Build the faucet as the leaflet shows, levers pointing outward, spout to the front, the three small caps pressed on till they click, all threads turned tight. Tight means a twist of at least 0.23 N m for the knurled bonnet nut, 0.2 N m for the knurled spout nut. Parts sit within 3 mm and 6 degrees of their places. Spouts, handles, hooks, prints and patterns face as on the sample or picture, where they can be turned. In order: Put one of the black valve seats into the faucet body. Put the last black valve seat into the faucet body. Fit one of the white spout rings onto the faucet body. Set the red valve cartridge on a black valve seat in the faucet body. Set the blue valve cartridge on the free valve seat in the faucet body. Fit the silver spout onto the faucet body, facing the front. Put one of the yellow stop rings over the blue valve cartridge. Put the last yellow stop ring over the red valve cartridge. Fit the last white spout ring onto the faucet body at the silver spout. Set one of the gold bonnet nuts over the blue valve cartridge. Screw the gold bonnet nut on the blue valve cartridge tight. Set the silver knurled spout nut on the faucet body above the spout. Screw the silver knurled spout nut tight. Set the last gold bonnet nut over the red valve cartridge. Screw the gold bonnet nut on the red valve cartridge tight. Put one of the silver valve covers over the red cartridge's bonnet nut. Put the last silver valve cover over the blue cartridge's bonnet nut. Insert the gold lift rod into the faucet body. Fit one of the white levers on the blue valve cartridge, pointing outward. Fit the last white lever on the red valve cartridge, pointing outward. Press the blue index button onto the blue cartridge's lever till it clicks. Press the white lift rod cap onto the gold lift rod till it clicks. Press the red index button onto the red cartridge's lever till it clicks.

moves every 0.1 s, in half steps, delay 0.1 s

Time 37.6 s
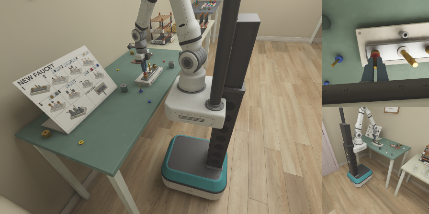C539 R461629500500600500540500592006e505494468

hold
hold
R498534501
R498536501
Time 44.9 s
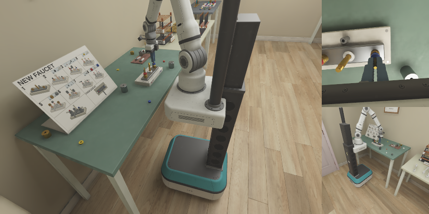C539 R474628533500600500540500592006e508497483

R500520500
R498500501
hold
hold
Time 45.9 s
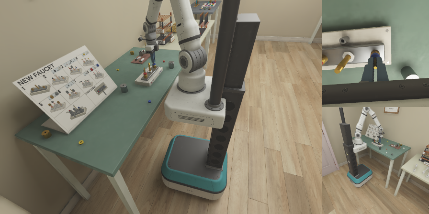C539 R474629533500600500540500592007e507498483

hold
R501500497
hold
hold
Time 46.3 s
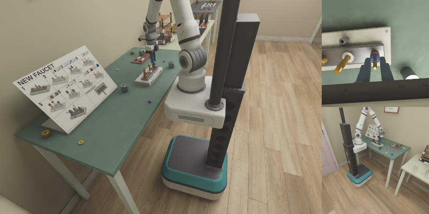C539 R474629533500600500540500592019e508498483

hold
R500480500
R499460503
R496432511
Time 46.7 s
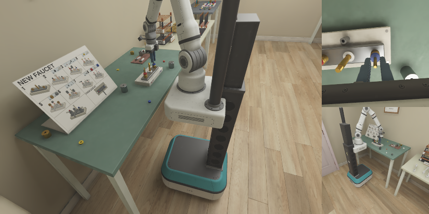C539 R474628533500600500540500592019e508497482

R492416526
R479412551
R470424575499500498509
R461446594
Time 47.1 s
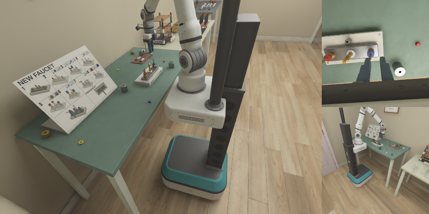C539 R471610540500600500540500592019e512495477

R459464604500500500517
R459480609
R457490609500500500509
R455502610
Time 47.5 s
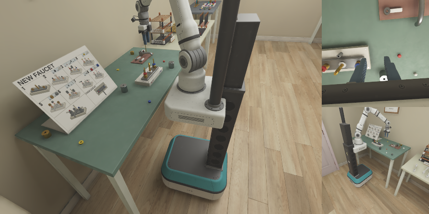C539 R463603562500600500540500592041e507500488

R455510610502500499509
R457518609
R459526609
R460536606
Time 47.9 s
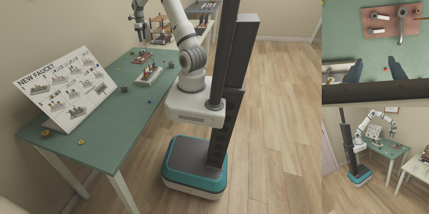C539 R454606584501600500540500592054e498512505

R460546601
R462558596
R465570588
R471580572
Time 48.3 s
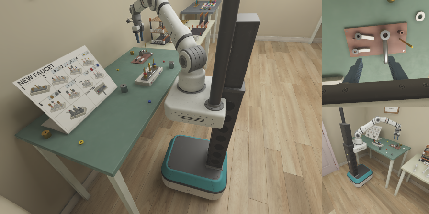C539 R446616604501600500540500592054e490532522

R479580551
R489566529
R495546513
R499524503
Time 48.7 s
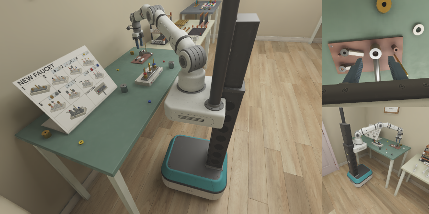C539 R443630613501600500540500592054e485552532

hold
hold
hold
R500508500500500500492
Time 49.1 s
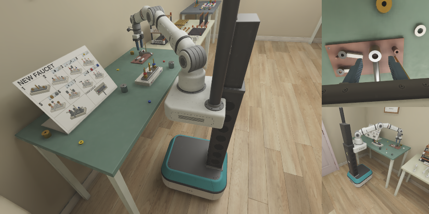C539 R442633614500600500540500592054e485554533

R499520498500500500491
R499532498
R498536501
R500530500
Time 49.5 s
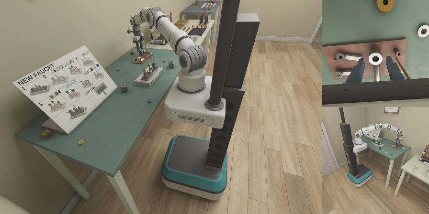C539 R442638613500600500540500592045e485555533

R500520500500500500478
R500510500
hold
R500504500
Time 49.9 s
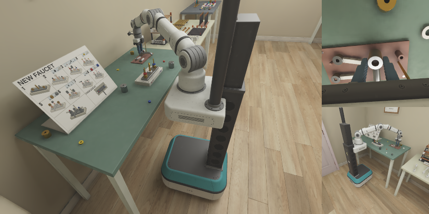C539 R442641613500600500540500592032e484557534

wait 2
R500486500
R500466500
R502438499
R502420495
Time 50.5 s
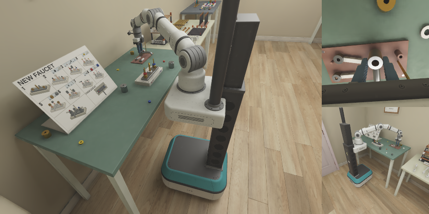C539 R442639614501600500540500592031e485556534

R505404482
R509396465
R515396445
R521406429
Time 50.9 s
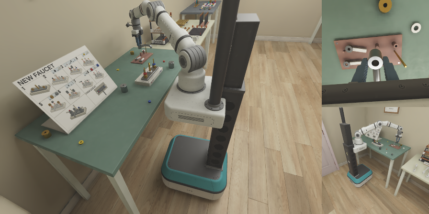C539 R443621610500600501540499592031e487544529

R523420415
R525432405
R526444396498498501500
R528454393
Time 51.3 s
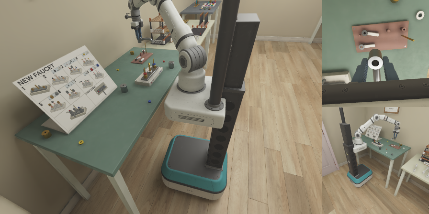C539 R447606597500600501540499592031e492522515

R529464390
R528470388
R528478386
R529484386
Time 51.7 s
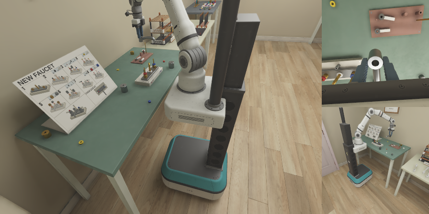C539 R453596572499600501539500592031e500506497

R531494385499498498500
R529500386
R529508386
R528516388
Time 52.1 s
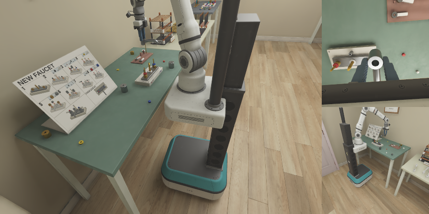C539 R459594548500600501539499592031e509496479

R529530390
R527542395
R522556413
R516564433
